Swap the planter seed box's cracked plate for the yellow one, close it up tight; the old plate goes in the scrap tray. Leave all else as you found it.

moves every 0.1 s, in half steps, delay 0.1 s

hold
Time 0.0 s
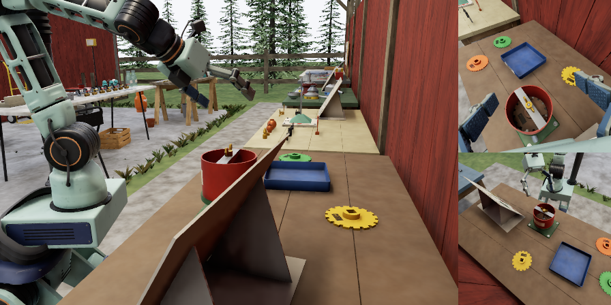C515 R498527464560563549573481435138e375466460

hold
Re495502486
hold
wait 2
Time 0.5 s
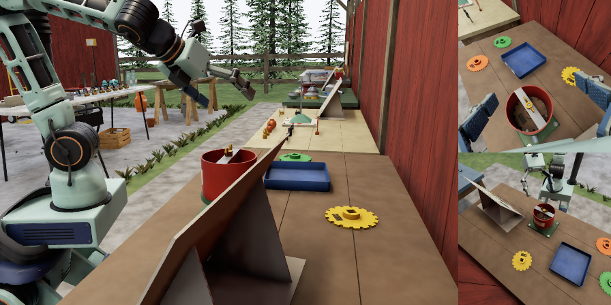C515 R498527465560563549573481435138e374467458

hold
B499503498
B497508495
B495513491
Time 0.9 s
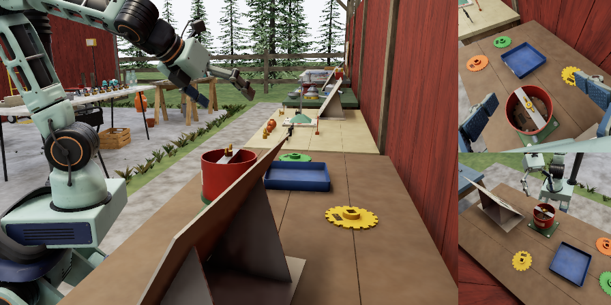C515 R498527464560563549573481435138e374467459

B493518488
B492522486
B490526484
B489529481
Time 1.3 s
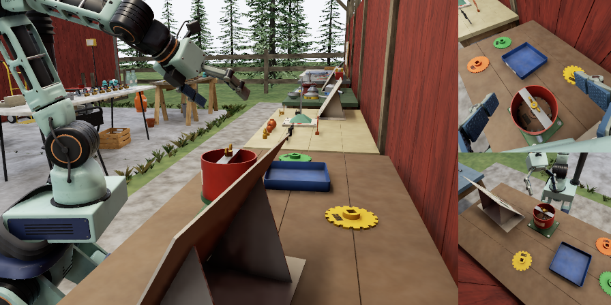C515 R495527468562563547571481432138e371467466

B488532479
B488535478
B487537476
B487537476
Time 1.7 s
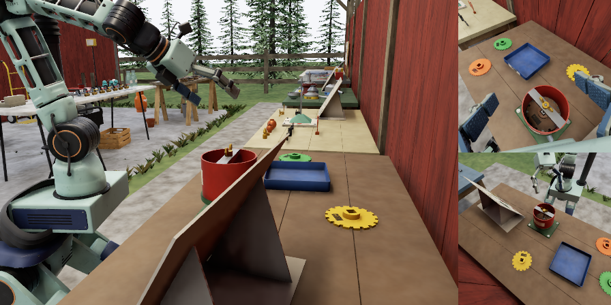C515 R490527476565563543567481428138e366467482

B487537476
B486537476
B487536476
B487535477
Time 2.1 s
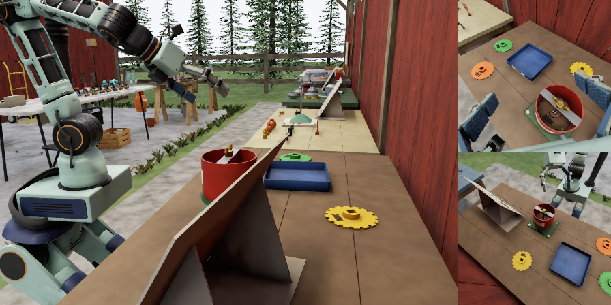C515 R485527485568563538561481423138e362467500

B488532479
B489530481
B491527483
B492523485
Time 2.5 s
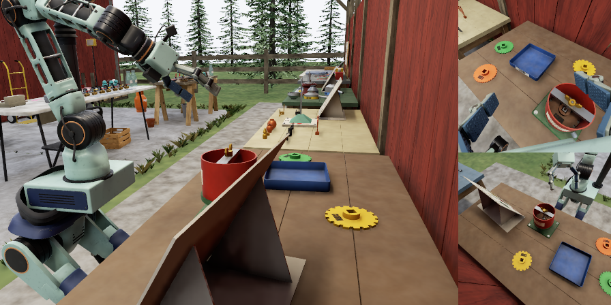C515 R481527494570563533556481420138e359467516

B493518488
B494513491
B497509494
hold
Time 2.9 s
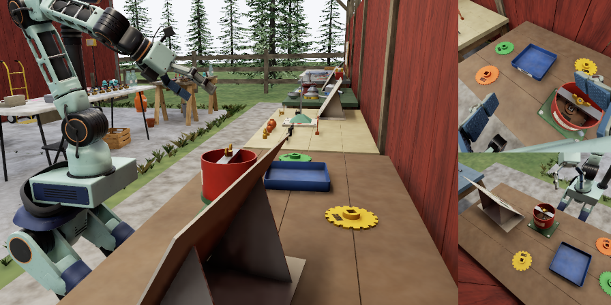C515 R479527499571563531553480417138e358467526

hold
hold
hold
hold
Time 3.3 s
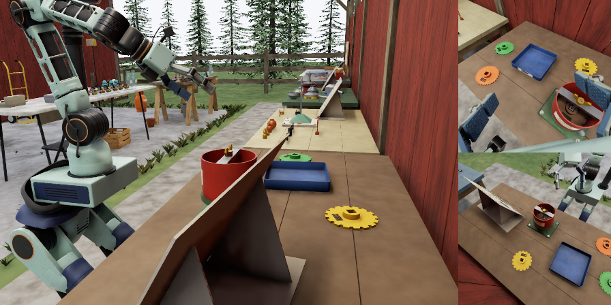C515 R479527499571563530553481417138e358467527

R502504494496496505460
R505508486491492511460
R510514480485486516460
R513516477482482519460
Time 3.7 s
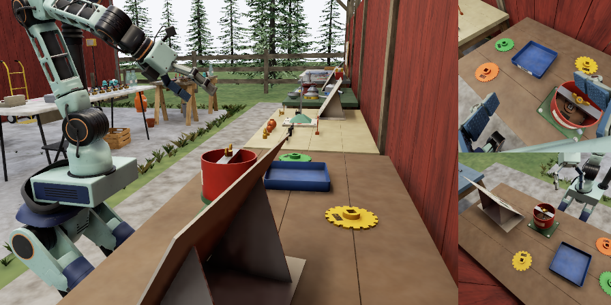C515 R480528498568567531556480419133e361466526

R514518475480480522460
R514520473479480524460
R514520473479480524460
R514520473479480524460
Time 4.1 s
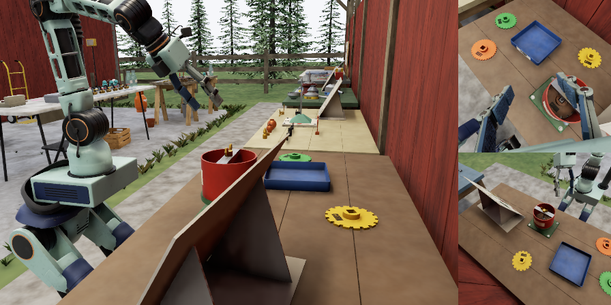C515 R482532492552581528570479432079e376463524

R514518473480480522460
R512518471480480522460
R513518470479480524465
R515518471479480524500
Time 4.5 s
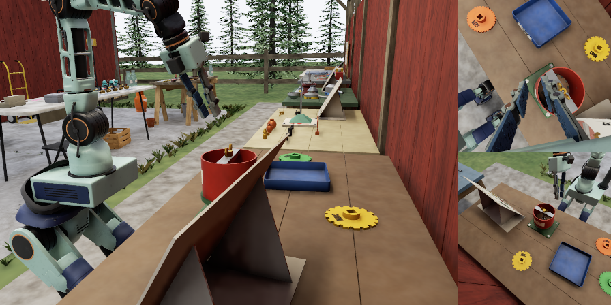C515 R485535487535591523581482445028e391462522

R514518473480480522500
R512518471480480522500
R512518474480482522500
R513516477483484519500
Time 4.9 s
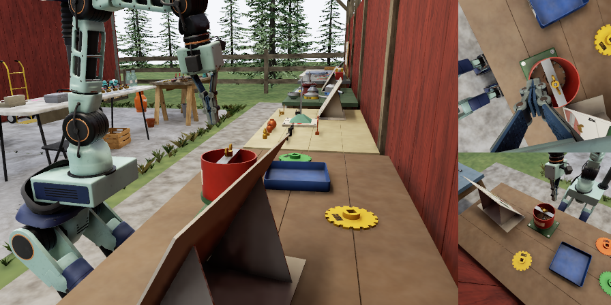C515 R488540480513599510592492463000e405464520

R509512482486486515500
R505508486490490510500
hold
hold
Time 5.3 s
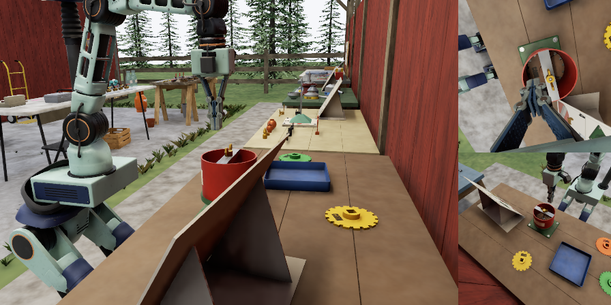C515 R490542476501600500596500473000e414467520

hold
R499512492
R498526483
R496540479
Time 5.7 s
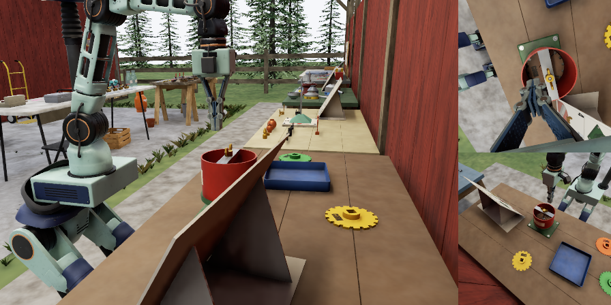C515 R490543475500600500596500473000e414467520

R497544485
R497538490
R500528490
R506516469
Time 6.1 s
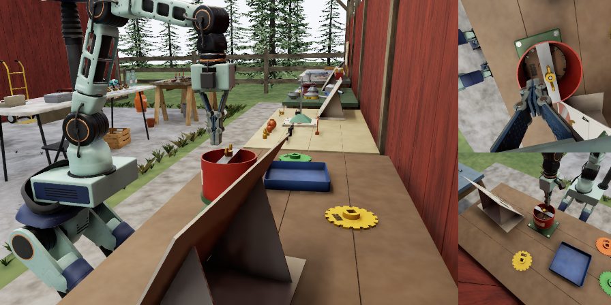C515 R490552472500600500596500473000e416467519

R517506445
R539500447
R558498471
R568498504
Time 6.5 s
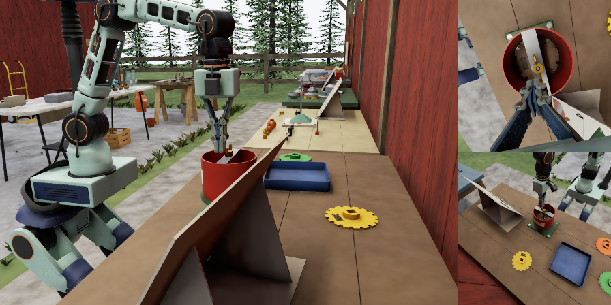C515 R494554463500600501596500473000e424471515

R559500535
R532500560
R502500570
R469500560
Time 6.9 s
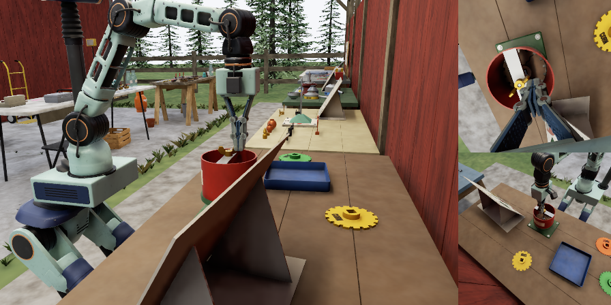C515 R505554468500600500596500473000e431474515

R445500536
R433498501
R435498473
R462498445
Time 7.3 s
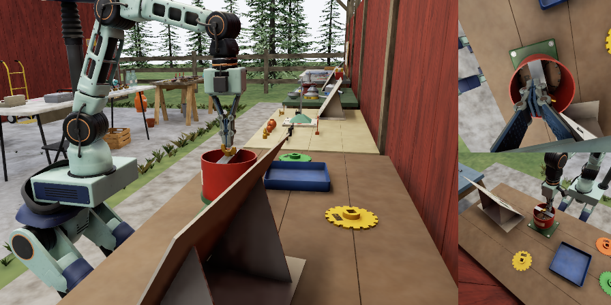C515 R497554477501600499596499473000e419468520

R491500433500500503500
R526502437
R554500456
R566500490
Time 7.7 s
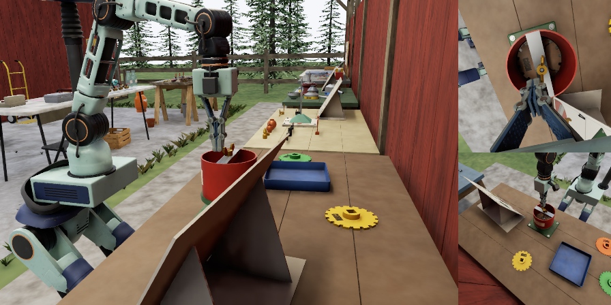C515 R493553464500600500596500473000e422470516

R564500522
R542500553
R516500568
R481500567
